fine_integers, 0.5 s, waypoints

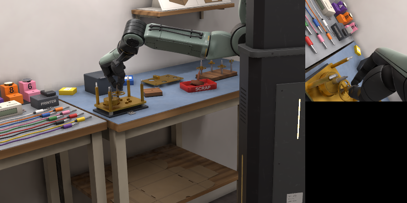R 342 431 96, 34 -17 -93, 74 65 15, 0, tips 19 45 148, 22 66 150, 8 54 76, -14 51 67. Base. Camera -1268 537 510, 95 -14 -29, -15 -99 -4
34175,43055,9580,11751,24905,-103,0,1943,4453,14812,2196,6556,14993,842,5387,7561,-1359,5140,6702,0,0,0

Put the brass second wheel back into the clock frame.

34272,43107,8976,11750,24910,-102,48,2041,4854,14712,2296,6156,14893,839,5396,7616,-1354,5056,6756,-5,-2,4
